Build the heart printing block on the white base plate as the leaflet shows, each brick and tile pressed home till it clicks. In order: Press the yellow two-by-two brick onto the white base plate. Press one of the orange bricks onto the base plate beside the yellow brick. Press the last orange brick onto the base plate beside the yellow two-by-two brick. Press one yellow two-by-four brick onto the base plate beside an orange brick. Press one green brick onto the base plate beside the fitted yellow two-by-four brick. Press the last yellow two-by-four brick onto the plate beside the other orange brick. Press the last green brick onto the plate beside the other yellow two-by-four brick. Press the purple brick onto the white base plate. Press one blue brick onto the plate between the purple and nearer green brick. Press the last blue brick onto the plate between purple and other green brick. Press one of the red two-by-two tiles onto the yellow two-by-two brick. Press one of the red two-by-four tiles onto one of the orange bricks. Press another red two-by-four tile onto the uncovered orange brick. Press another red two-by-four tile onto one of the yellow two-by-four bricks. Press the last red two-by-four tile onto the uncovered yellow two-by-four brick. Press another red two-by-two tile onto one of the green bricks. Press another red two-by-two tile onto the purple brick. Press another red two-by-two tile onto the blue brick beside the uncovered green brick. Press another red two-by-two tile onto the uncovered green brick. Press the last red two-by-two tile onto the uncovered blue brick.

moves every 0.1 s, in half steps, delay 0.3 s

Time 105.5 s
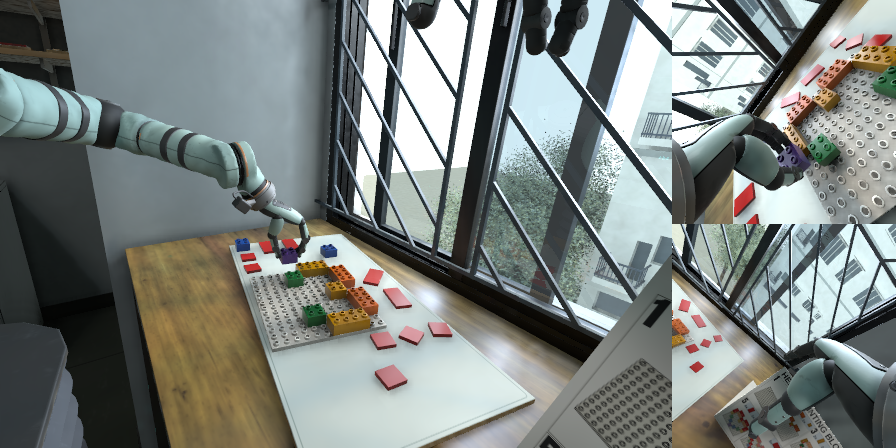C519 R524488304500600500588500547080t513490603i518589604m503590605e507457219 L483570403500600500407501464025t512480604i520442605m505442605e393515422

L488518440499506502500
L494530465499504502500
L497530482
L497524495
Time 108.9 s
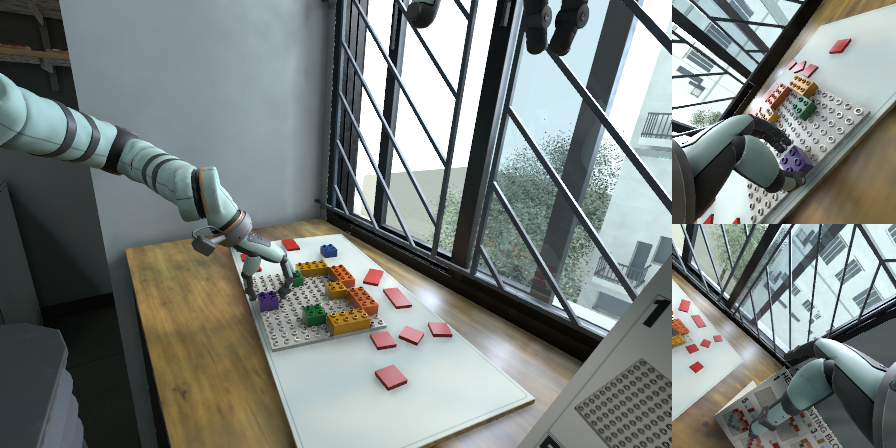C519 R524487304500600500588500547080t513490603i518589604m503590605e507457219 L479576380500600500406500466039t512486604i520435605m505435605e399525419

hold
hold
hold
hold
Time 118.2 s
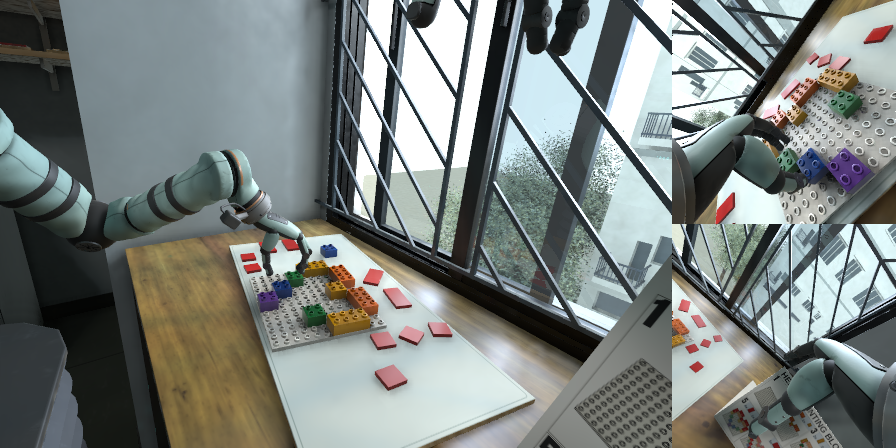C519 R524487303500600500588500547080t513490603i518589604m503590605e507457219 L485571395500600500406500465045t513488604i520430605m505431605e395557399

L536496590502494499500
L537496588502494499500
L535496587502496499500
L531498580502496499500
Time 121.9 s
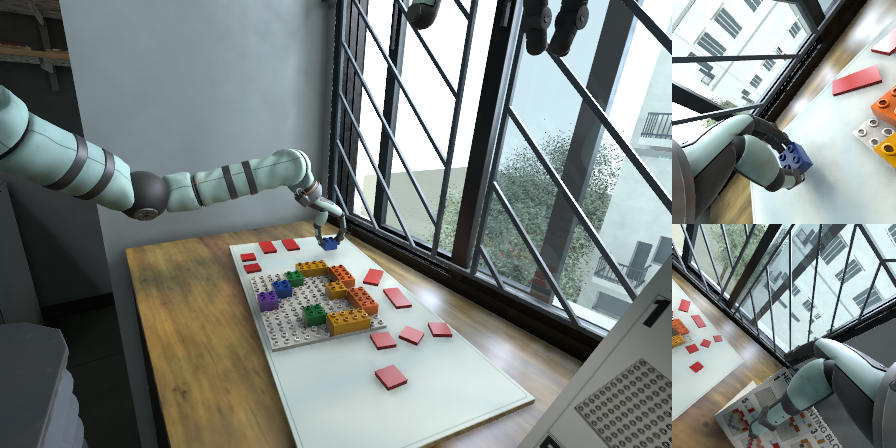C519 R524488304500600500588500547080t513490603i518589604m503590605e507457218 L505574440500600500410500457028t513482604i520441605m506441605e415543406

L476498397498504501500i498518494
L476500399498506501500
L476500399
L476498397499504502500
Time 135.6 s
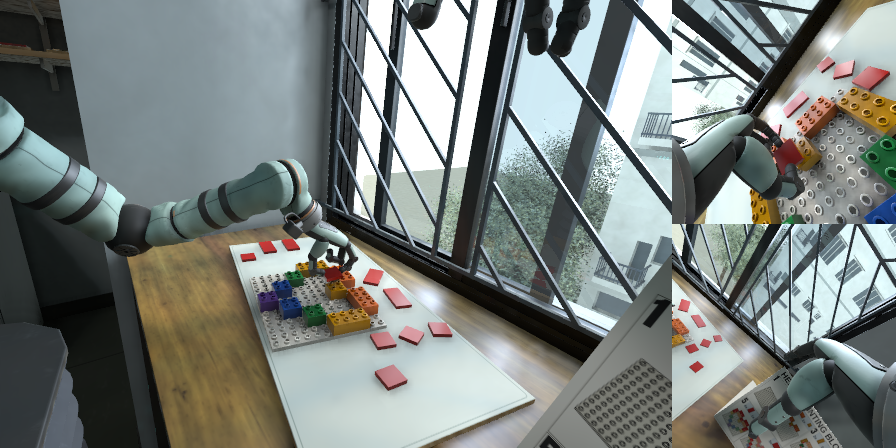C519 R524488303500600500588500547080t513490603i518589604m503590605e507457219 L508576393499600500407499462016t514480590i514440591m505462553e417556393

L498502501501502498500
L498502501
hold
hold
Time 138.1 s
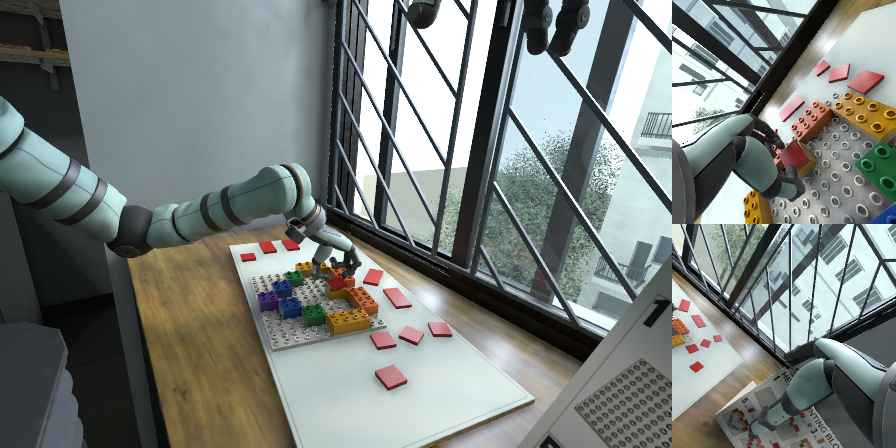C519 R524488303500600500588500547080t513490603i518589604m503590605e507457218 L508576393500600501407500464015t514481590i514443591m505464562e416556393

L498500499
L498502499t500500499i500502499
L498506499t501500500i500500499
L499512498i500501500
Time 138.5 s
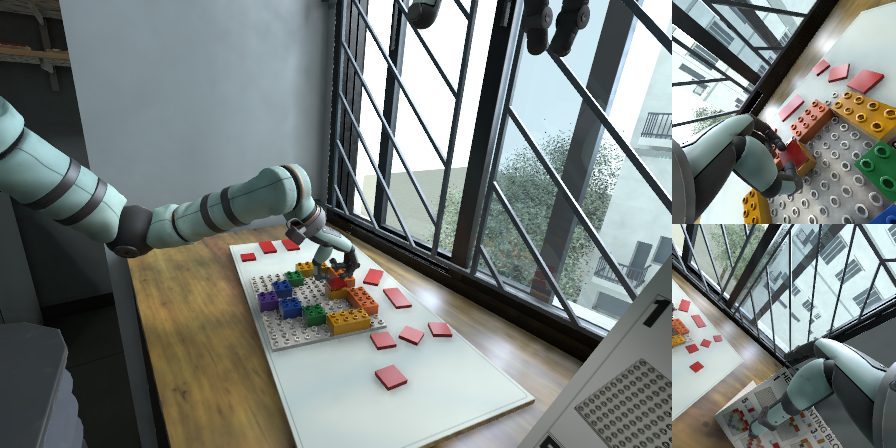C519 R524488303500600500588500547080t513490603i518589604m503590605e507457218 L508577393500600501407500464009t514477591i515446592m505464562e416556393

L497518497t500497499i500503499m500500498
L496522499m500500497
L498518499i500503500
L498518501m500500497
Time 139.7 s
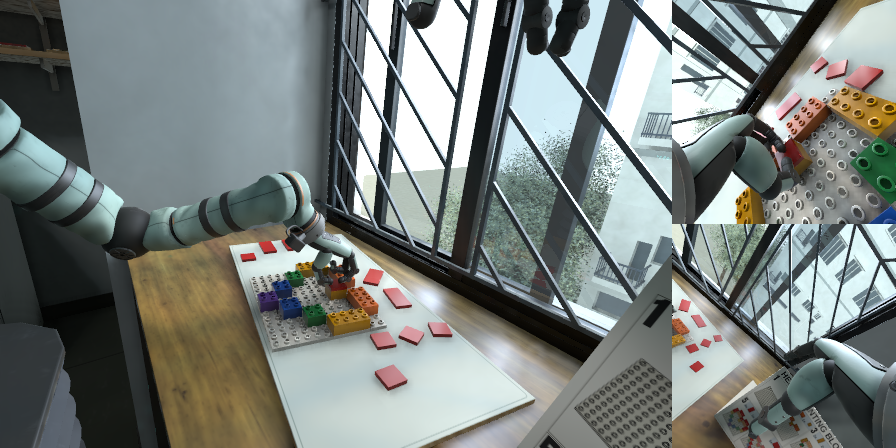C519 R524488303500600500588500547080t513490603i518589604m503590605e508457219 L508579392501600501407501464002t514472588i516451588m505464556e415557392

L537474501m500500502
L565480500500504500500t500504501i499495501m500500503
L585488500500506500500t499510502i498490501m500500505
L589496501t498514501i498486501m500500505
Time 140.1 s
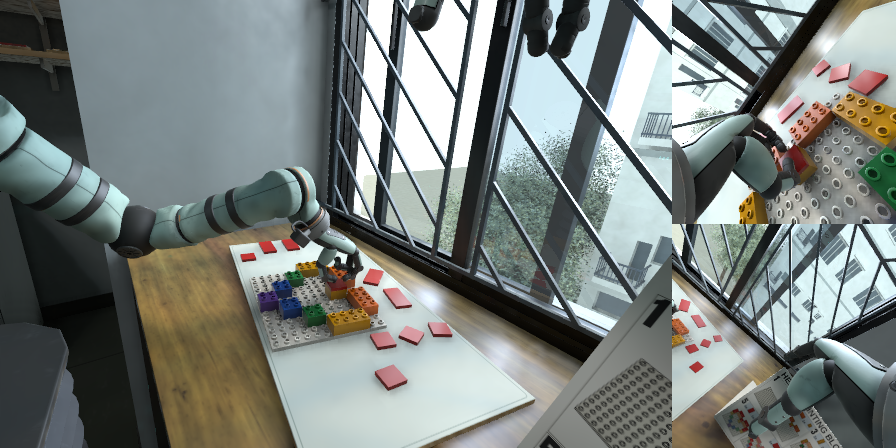C519 R524488304500600500588500547080t513490603i518589604m503590605e508457219 L511577393500600500406500465004t514473590i515449590m505463556e417556392

L583500501501504498500t499511500i499489500m500500504
L566508501501504498500
L546516499501504498500
L523520500
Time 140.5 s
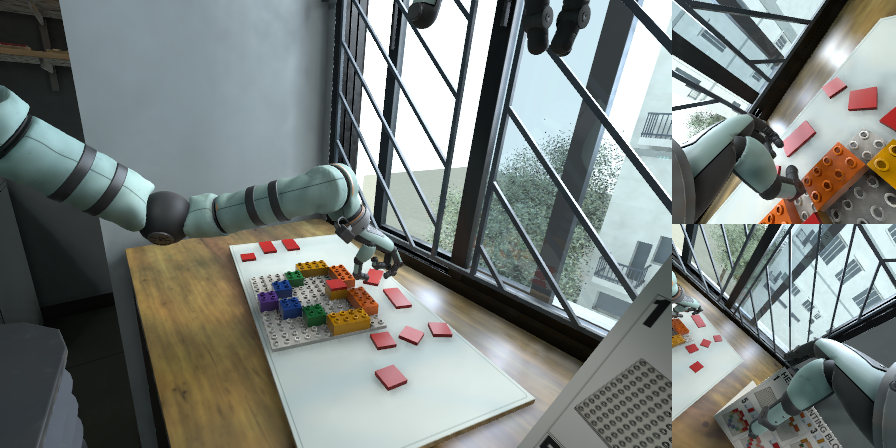C519 R524488303500600500588500547080t513490603i518589604m503590605e507457219 L532576393499600500405499468024t513486591i513435592m505463561e437546388

L506520500
L498512499
L498504499
hold
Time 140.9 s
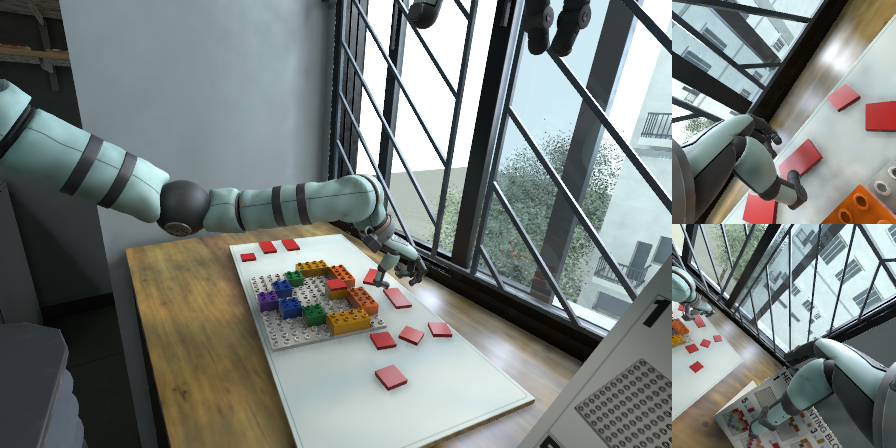C519 R524488303500600500588500547080t513490603i518589604m503590605e507457218 L538580393499600500405499470027t513488591i513433591m505463562e442542386

hold
hold
L497510503501506498500
L498520506501510498500t500497500i500503500
L498522506500506500500t500495500i500505500
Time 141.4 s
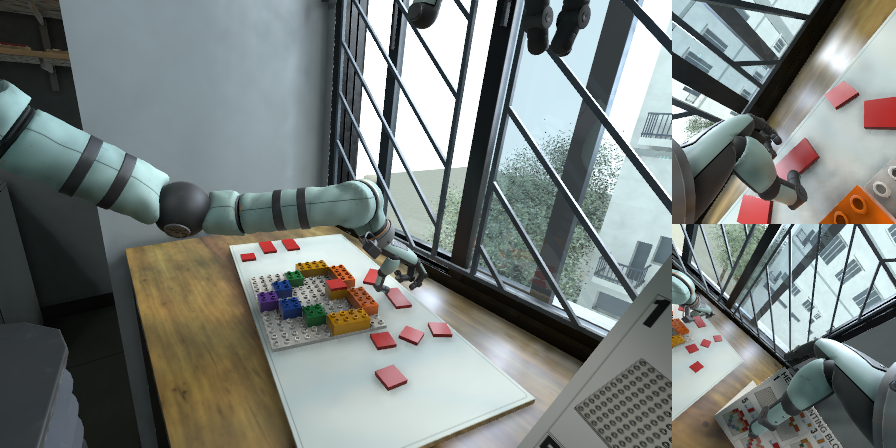C519 R524488303500600500588500547080t513490603i518589604m503590605e507457218 L539581393499600500405500470027t513488591i513433591m505463562e442542385

L498518501i500505500
Li501505500
L496502499i500505501
hold
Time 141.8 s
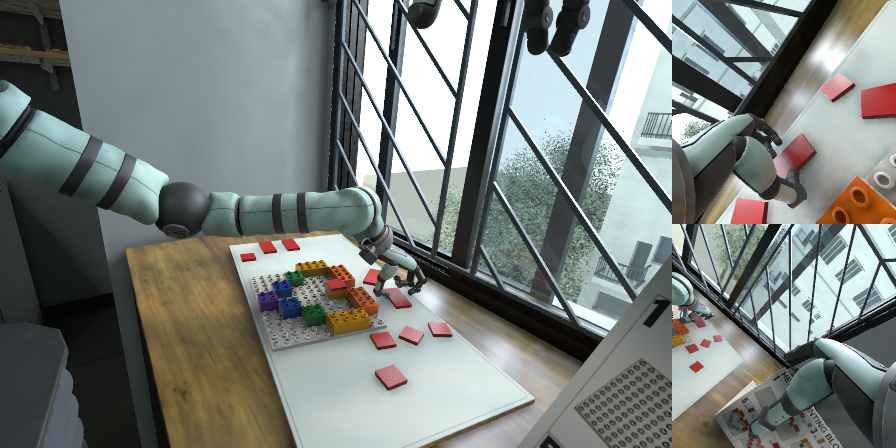C519 R524488303500600500588500547080t513490603i518589604m503590605e507457218 L539585394500600501403500474023t513485591i513436591m505463562e442543385

Lt501498500i501505500
Lt501496500i501505500
Lt501498500i501505500
Lt500499499i500502499
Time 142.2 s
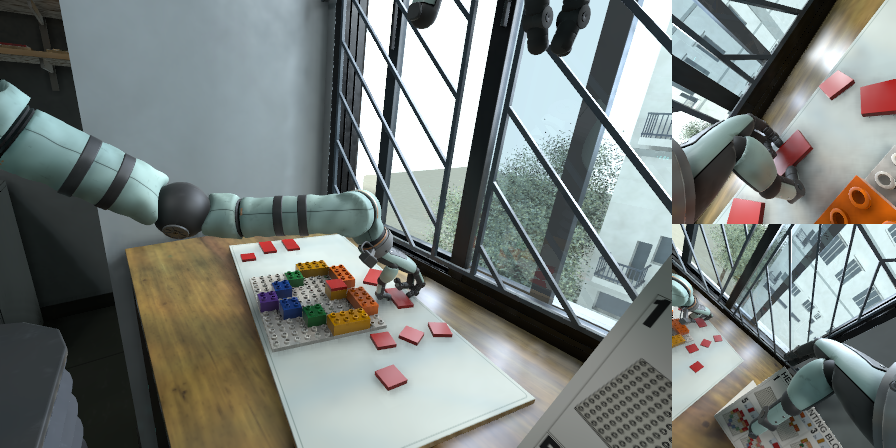C519 R524488303500600500588500547080t513490603i518589604m503590605e507457218 L539586394500600501403501474017t514482591i514440591m505463562e442543385

Lt500497499i501504499m500500497
hold
Li501505499
Lt500497499m500500497
hold
Lm500500497
hold
L496500499m500500498
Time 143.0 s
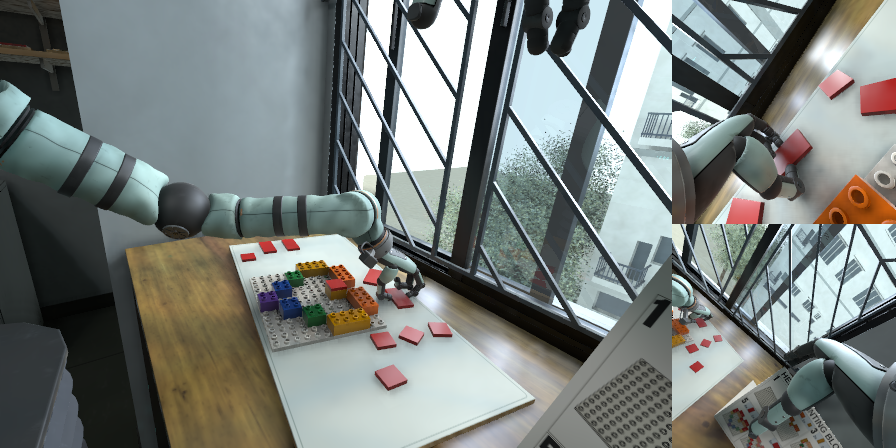C519 R524488303500600500588500547080t513490603i518589604m503590605e507457218 L539586394500600501403500474016t514481590i514440591m505463558e442543385

L496492499
L496482499m500500498
L496464499
L494450498
L476448489500496500500
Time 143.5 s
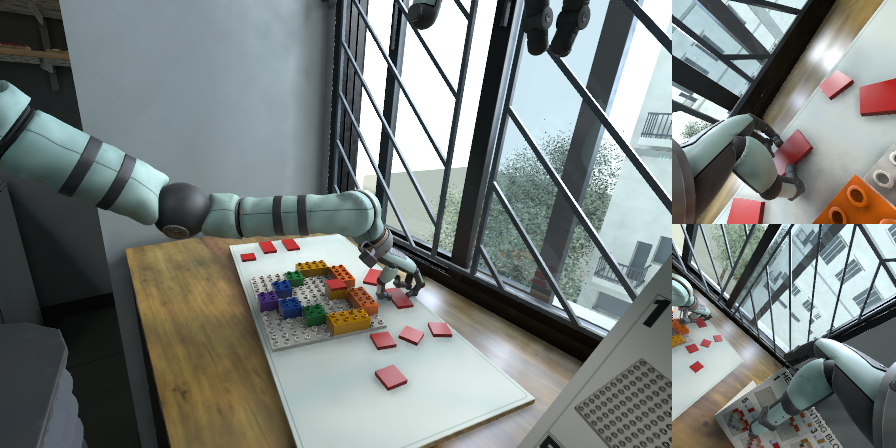C519 R524488303500600500588500547080t513490603i518589604m503590605e507457218 L539586394500600501403500474016t514481590i514441591m505463555e442543385

L455452476500492500500
L440470470500490500500
L434490468499488502500
L442506470499490502500
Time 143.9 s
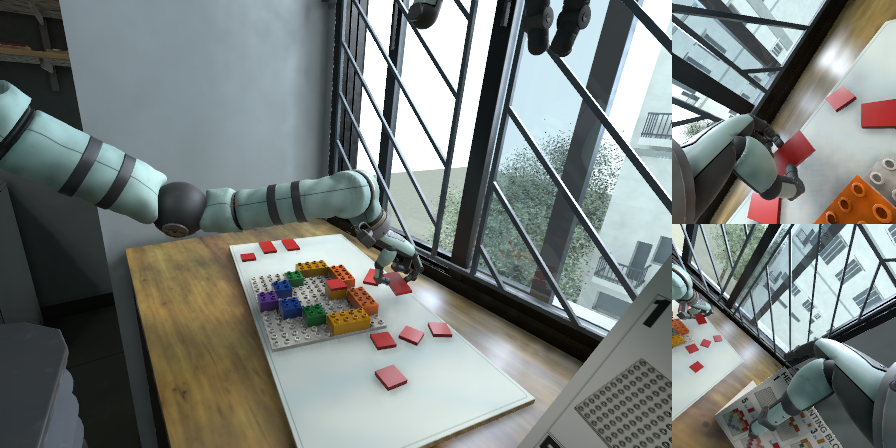C519 R524488303500600500588500547080t513490603i518589604m503590605e507457218 L536576392500600501404500472016t514481590i514441591m505463554e440543387

L455516476499492502500
L473520486
L489520495499498502500
L496512499
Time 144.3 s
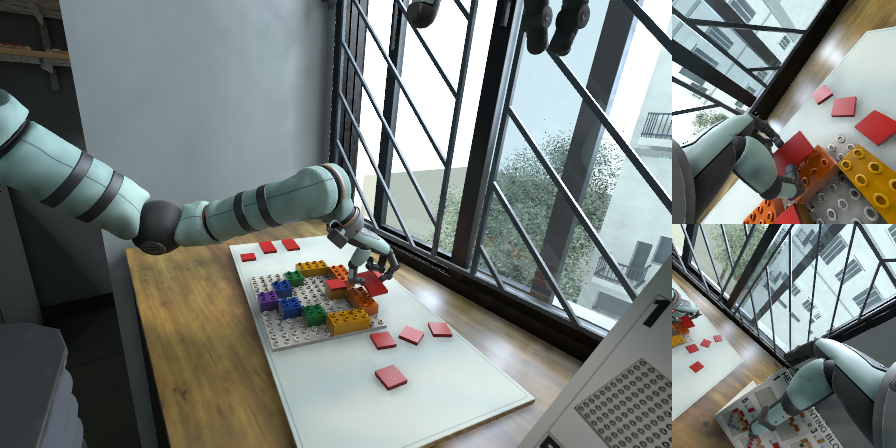C519 R524488303500600500588500547080t513490603i518589604m503590605e507457218 L523575386500600501406501465016t514481590i514441591m505463554e431552387

L498504499
hold
hold
hold
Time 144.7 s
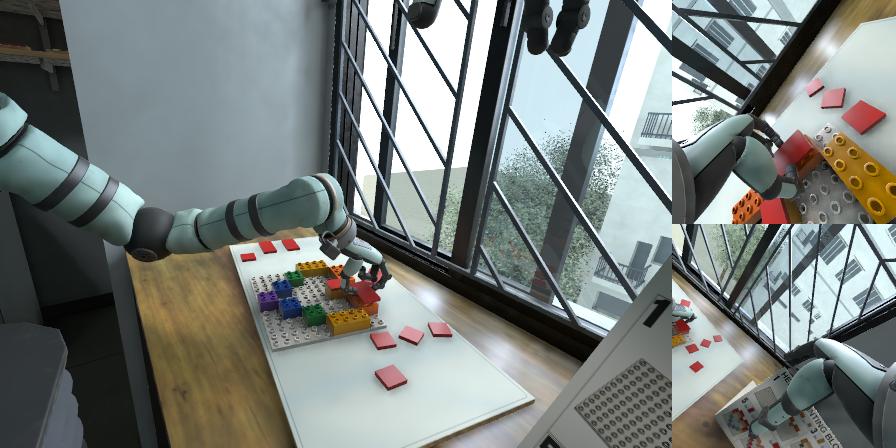C519 R524488303500600500588500547080t513490603i518589604m503590605e507457218 L521578385499600501407500463016t514481590i514441591m505463554e428554386

L499500498
L497498497
L493498496
L491500495
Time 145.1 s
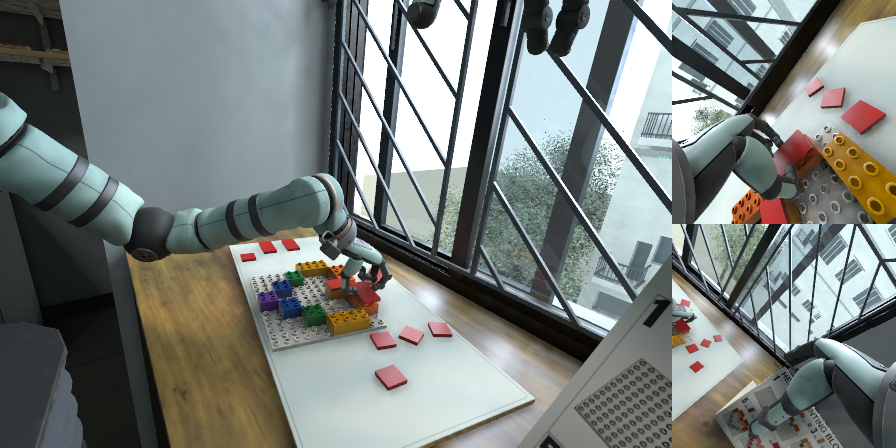C519 R524488303500600500588500547080t513490603i518589604m503590605e507457219 L521578385499600501407500463016t514481590i514441591m505463554e428554386

L492504498500498500500
L496504499i500504499
Lt500499500i500502500
L498498499t500501500i501500500
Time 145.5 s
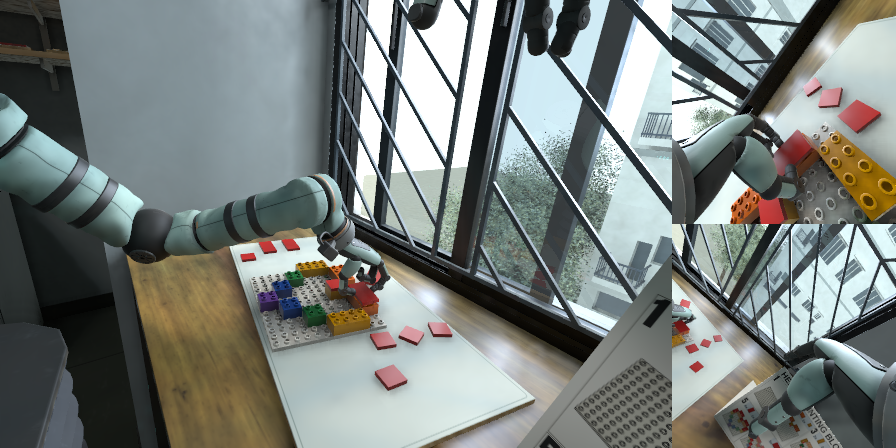C519 R524488303500600500588500547080t513490603i518589604m503590605e507457218 L520578384499600501407500463016t514481590i514441591m505463554e428555386

L500496500t500502500i500499500
L501494502t500503501i500498500
L499488502t500503501i500497500e503492509
L498482499t501498501i500503500m500500509
L496484499t501495500i500505500
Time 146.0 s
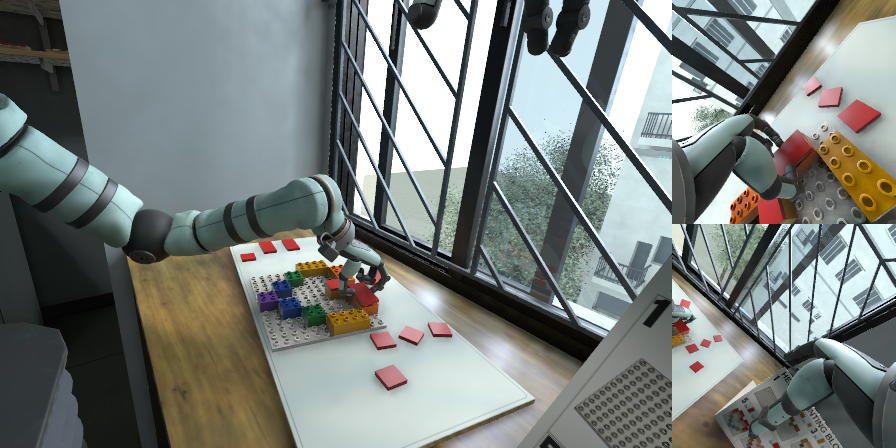C519 R524488303500600500588500547080t513490603i518589604m503590605e507457218 L520579384499600500407499463018t513482590i514439591m505463554e428555385

L494488498
L494494498i500505500
L496498499t500498500i500504500
hold
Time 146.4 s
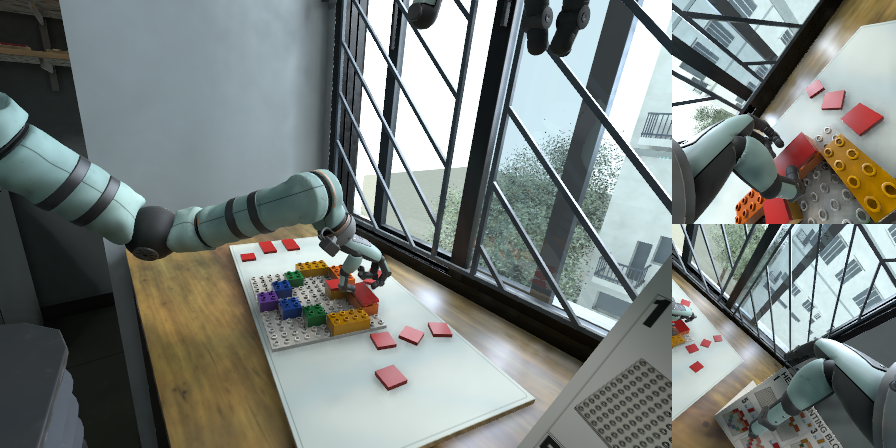C519 R524488303500600500588500547080t513490603i518589604m503590605e507457218 L520576384499600501407499462016t514481591i514441592m505464561e428554387

L498500499t500498500i500502500
Lt500498500i500501500
L498500499t500499499i500503499m500500499
Lt500499500i500501500m500501500
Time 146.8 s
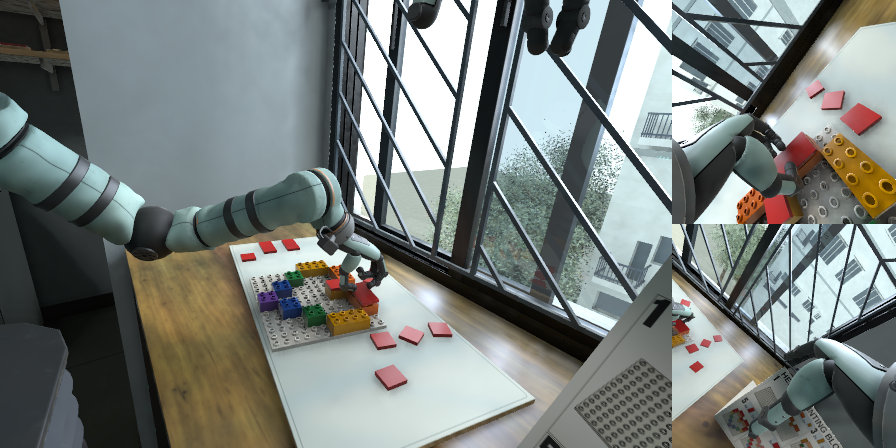C519 R524488303500600500588500547080t513490603i518589604m503590605e507457218 L520576384499600501407500463010t514477591i515446592m505463563e428554387

L498500499i500501500
L498506499t500499500i500499500
L498512499i500499500
L498514499m500499500
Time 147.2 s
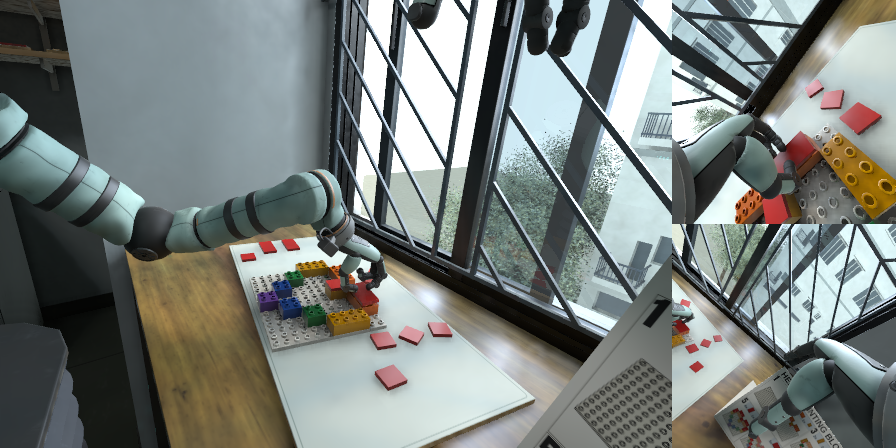C519 R524488303500600500588500547080t513490603i518589604m503590605e507457218 L520577384499600501407499463007t514476590i515448591m506463562e428554387

L496520499
L498524499i500499502
L498528501i500500501
Lt501498500i500502501m500500498
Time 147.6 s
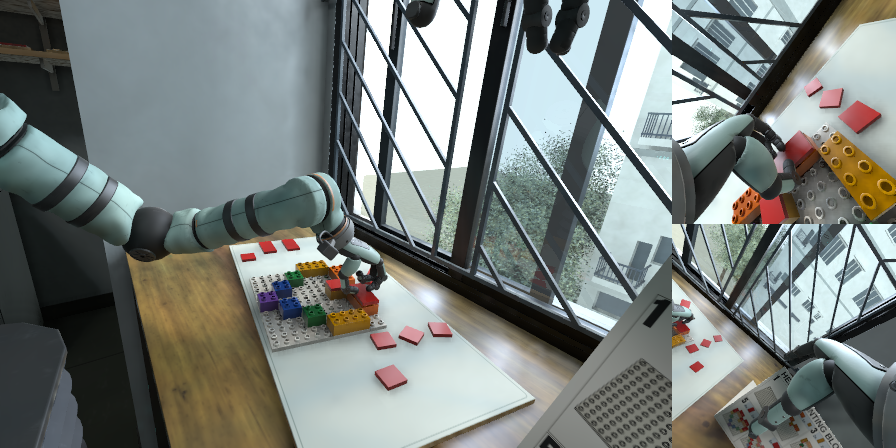C519 R524487303500600500588500547080t513490603i518589604m503590605e507457219 L520578384500600501407500462006t514474589i515447590m506464563e427555386

L498524499499500502500t501497501i500502501m500500497
Lt501497501
Lm500500497
hold
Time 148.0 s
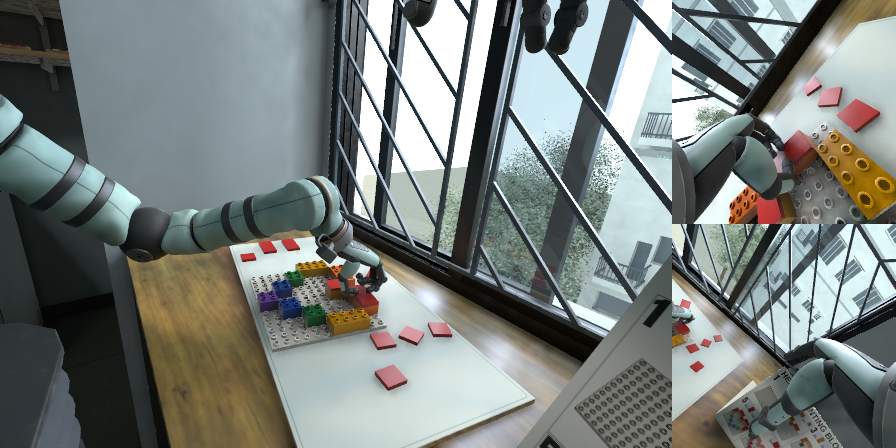C519 R524487303500600500588500547080t513490603i518589604m503590605e508457219 L520579384501600501407501462006t514473588i515447589m506463561e427555386

hold
L496506499m500500497
L493490502
L485480514i500502501
L473474528m500500498
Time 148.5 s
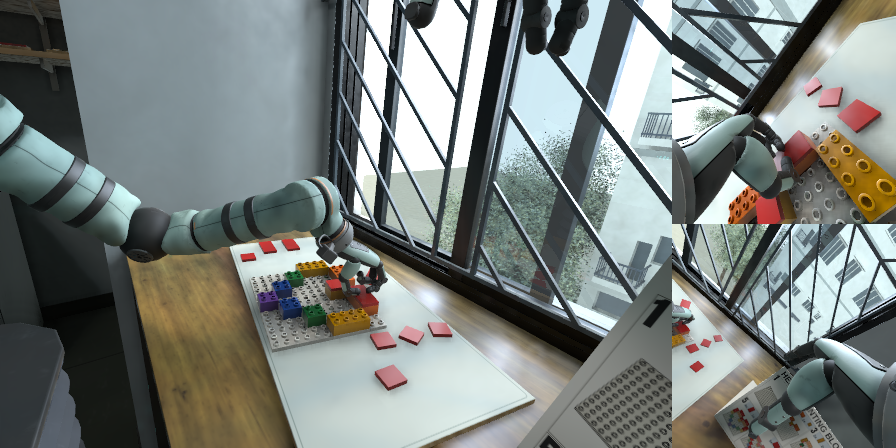C519 R524488303500600500588500547080t513490603i518589604m503590605e508457219 L520579384501600501407501462003t514471588i515448588m506463558e427555386

L455478547t499504501i499497501m500500501
L442488562t499511502i499489502m500501504
L435496571t498515501i498485501m500500505
L434498574t499512501i499488500m500500505
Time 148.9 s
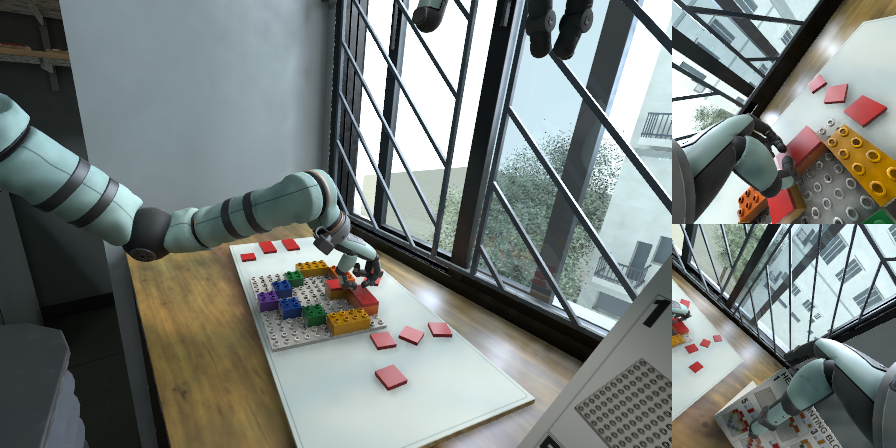C519 R525488303500600500588500547080t513490603i518589604m503590605e507457218 L516576388500600500407500463002t515471589i515450590m506463555e422555390

L436498575t499508500i499493500m500500504
L436498575
L435498573
L435496573
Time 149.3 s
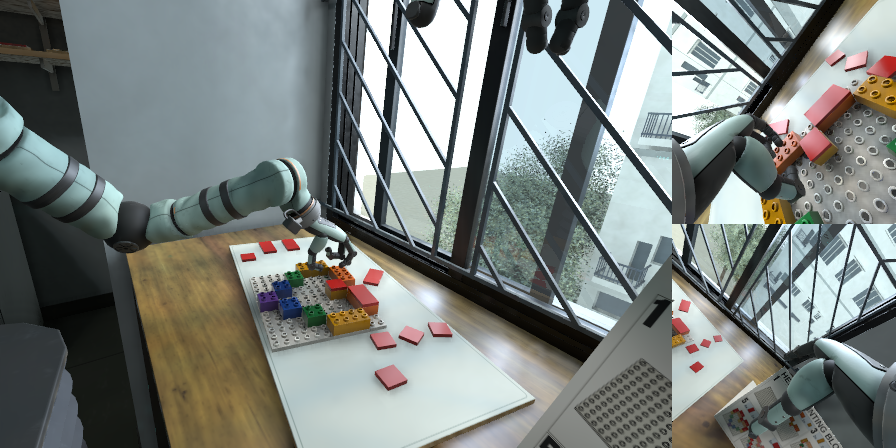C519 R524487303500600500588500547080t513490603i518589604m503590605e507457218 L504575402500600500407500463022t513484591i514436591m506463560e412555396

L435496573
L435498573
L437498573
L437498573
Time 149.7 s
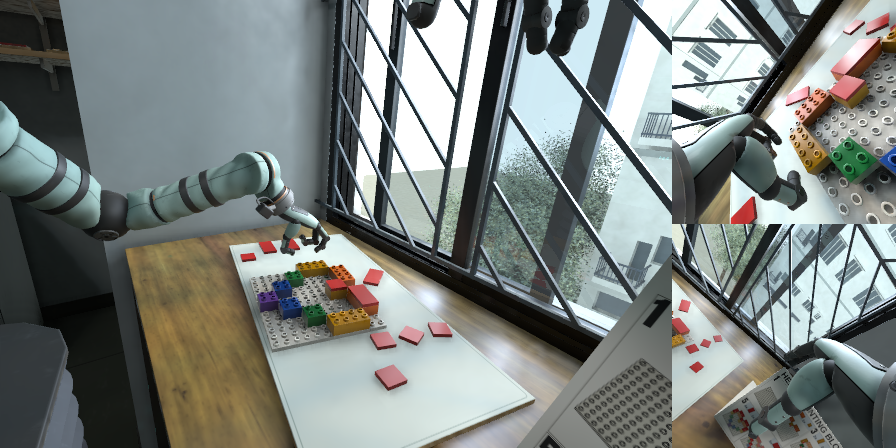C519 R524487304500600500588500547080t513490603i518589604m503590605e507457218 L490575419500600500407500463027t513488591i513433592m506464562e398552403

L441498566
L450502558
L459510546
L470518533
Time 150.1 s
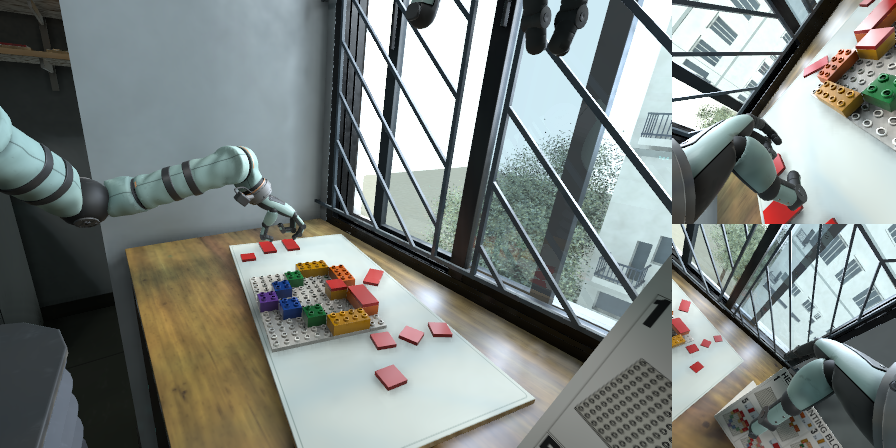C519 R524488304500600500588500547080t513490603i518589604m503590605e507457218 L476575436500600500407500463027t513488591i513433592m506464562e385548407

L485522514e500512492
L495520503
L499512498
hold
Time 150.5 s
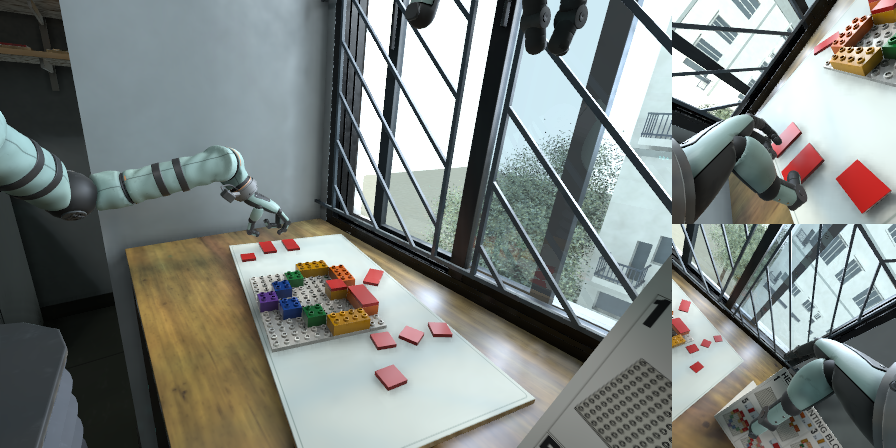C519 R524487304500600500588500547080t513490603i518589604m503590605e507457219 L467578447500600500407500462027t513488591i513433592m506464562e379546408

L499498498
hold
hold
hold
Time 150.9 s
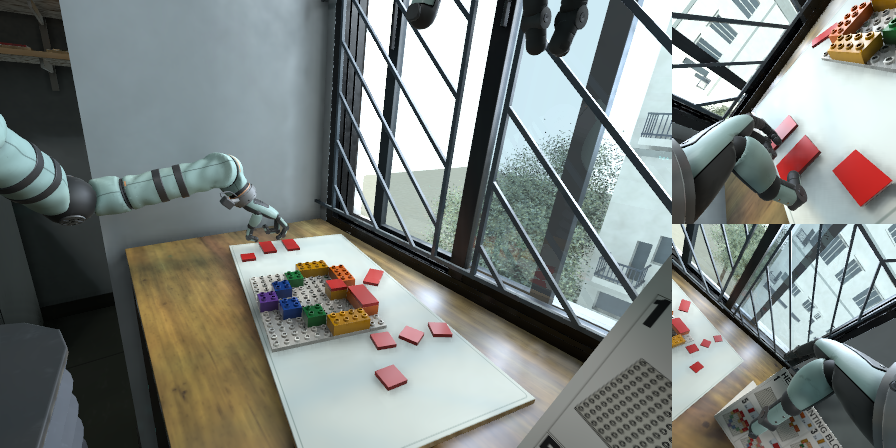C519 R524488304500600500588500547080t513490603i518589604m503590605e507457219 L466581447500600500407500462027t513488591i513433592m506464562e380548407

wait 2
L501496498
hold
L499496498
hold
L499498498500498500500
L501508498500496500500
L502520499500494500500t500497500i500503500
L502522501t501495500i501505500
L501516498i501505500
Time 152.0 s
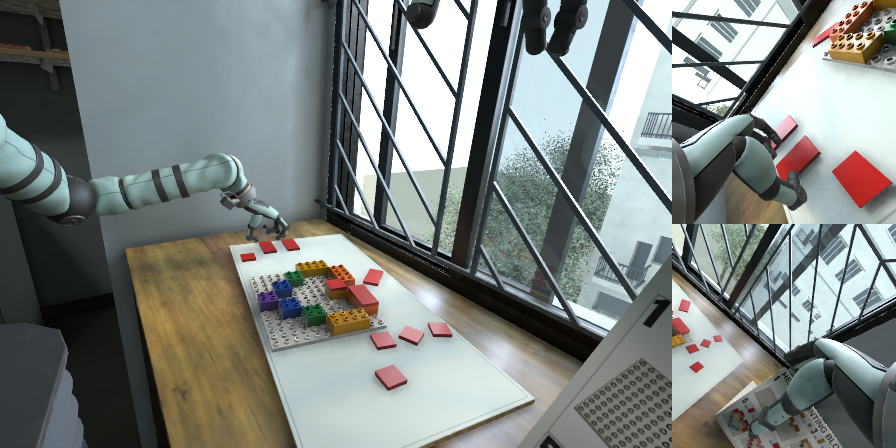C519 R524488304500600500588500547080t513490603i518589604m503590605e507457219 L467582447500600500408500461027t513488591i513433592m506464562e380548406

L499508498i501505500
Li500505500
Lt500499500i500505500
Lt500498500i500505500
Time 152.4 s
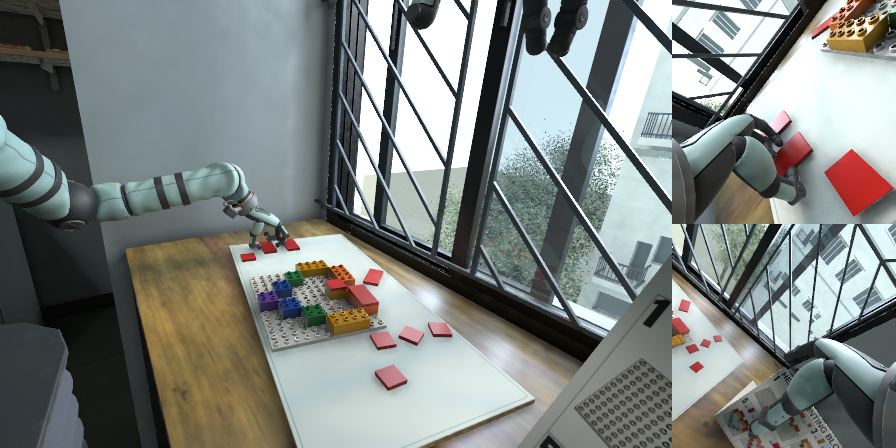C519 R524488304500600500588500547080t513490603i518589604m503590605e507457219 L467586447500600500409500459020t514484591i514438591m506464562e381550405

Lt500500499i500501500
Lt500498499i500503499m500500499
Lt500496499i501504499m500500497
hold
Lt500496499i500505499m500500497
Li500505499m500500497
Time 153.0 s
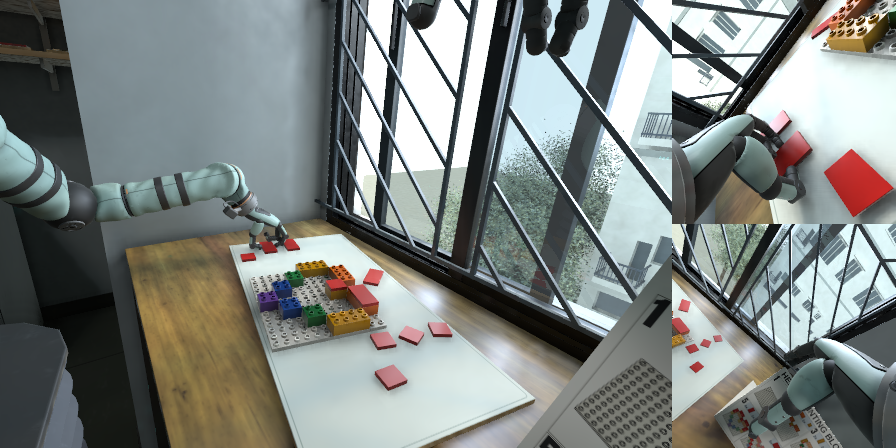C519 R524488304500600500588500547080t513490603i518589604m503590605e508457219 L467587447500600500409500459017t514482590i514441591m506464561e381550405

hold
Li501505499m500500497
hold
hold
L499490498m500499498
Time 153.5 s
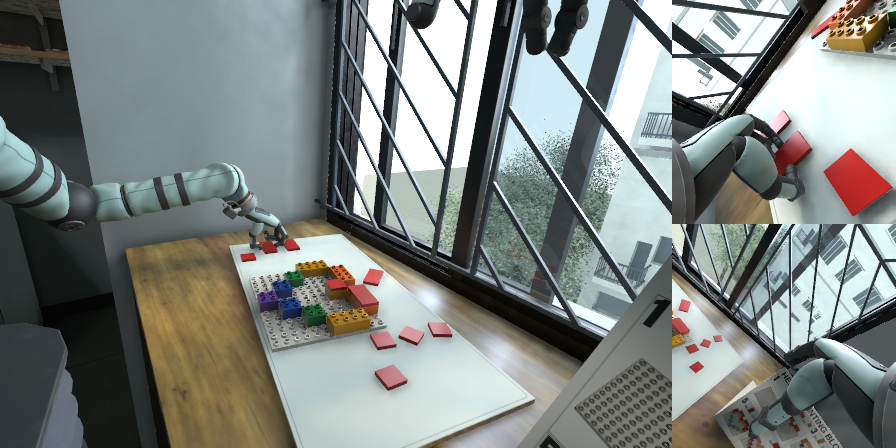C519 R524488304500600500588500547080t513490603i518589604m503590605e507457219 L467586447500600500409500459016t514481590i514441591m506464557e381550405

L499478498
L498460499
L504446495
L524446476
L549456454500502500500
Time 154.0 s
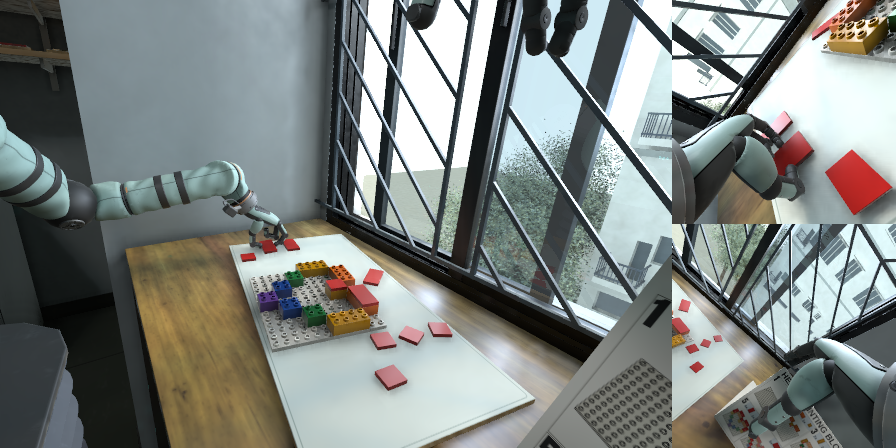C519 R524488304500600500588500547080t513490603i518589604m503590605e508457219 L467585447500600500409500459016t514481591i514442592m506463554e380549406

L568474439e557508498
L577488431500502500500e566518488
L577494429
L577496429501502498500
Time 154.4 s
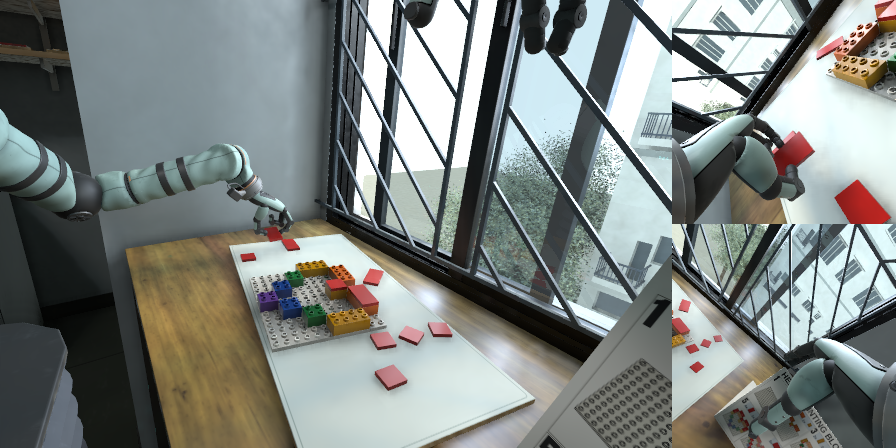C519 R524487304500600500588500547080t513490603i518589604m503590605e507457219 L472575442500600500408500460016t514481591i514442592m506463554e384546408

L578496427501504498500
L577496429
L574498434500502500500
L566500438
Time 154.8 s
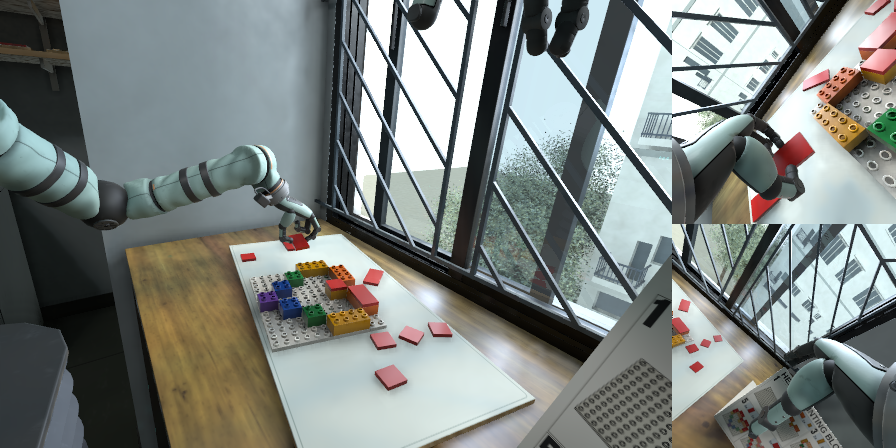C519 R524488304500600500588500547080t513490603i518589604m503590605e507457219 L492574425500600501408500461016t514481591i514442592m506463554e402550404

L555504447499502498500
L541512460
L522518475501502498500
L507518490
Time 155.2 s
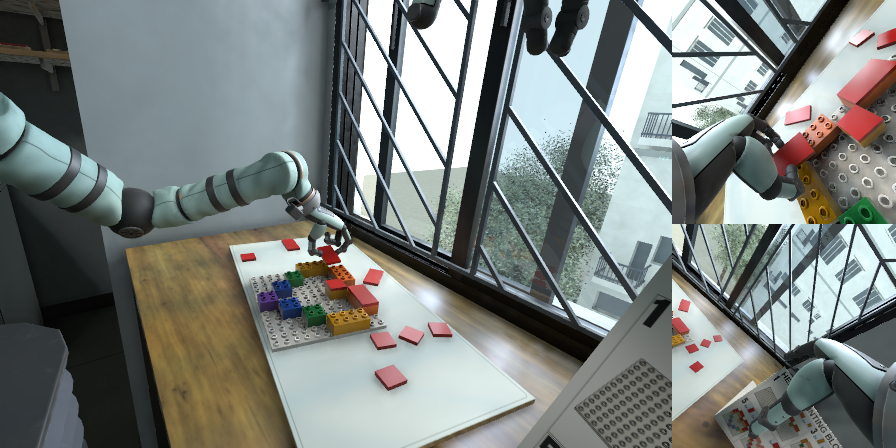C519 R524488304500600500588500547080t513490603i518589604m503590605e507457219 L506574412499600501407499462016t514481591i514442592m506463554e414550400

L501512498
hold
hold
L498502499
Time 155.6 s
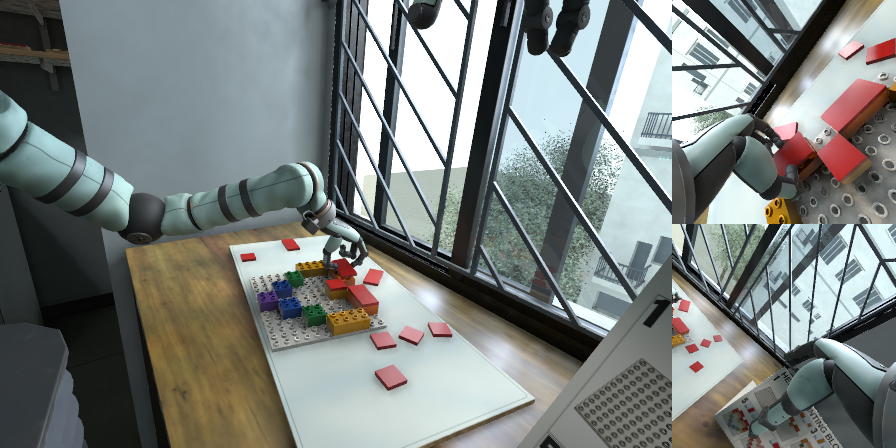C519 R524488303500600500588500547080t513490603i518589604m503590605e507457219 L513578406500600501407500464016t514481591i514442592m506463554e419552397

hold
hold
L498500501500496500500t501497500
L496498501500492500500
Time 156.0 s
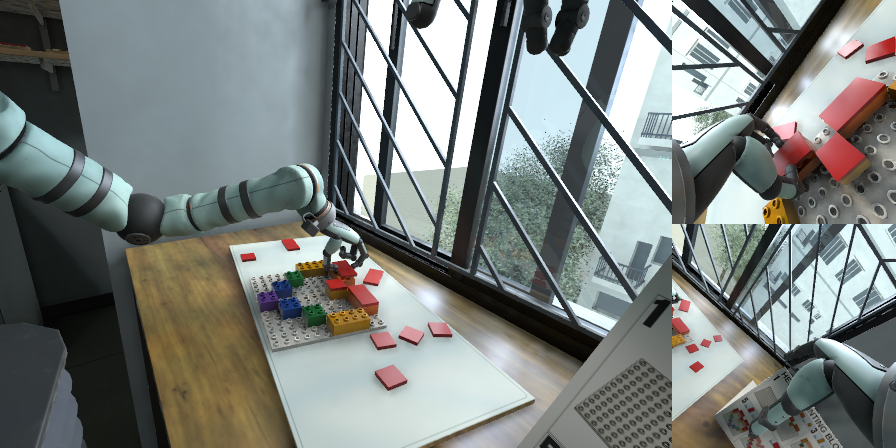C519 R524488303500600500588500547080t513490603i518589604m503590605e507457219 L513578406500600501407500464016t514481590i514441592m506463554e419552397

L492498500
L488500497
L492502498
L496506501t501498500i500504499
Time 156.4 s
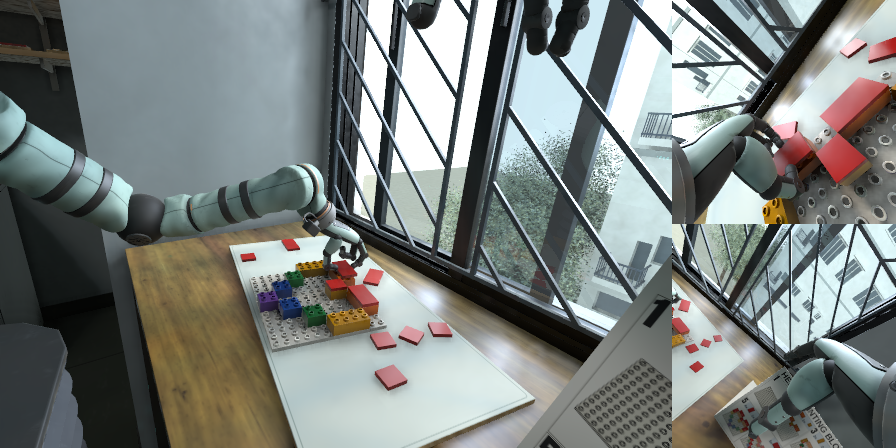C519 R524488303500600500588500547080t513490603i518589604m503590605e507457219 L513578406500600501408500461016t514481590i514441592m506463554e419552396

L498502499t500499500i500501500
L498500499t500501500i500499500
L498498501i500498500
L499494502t500503500i500498500
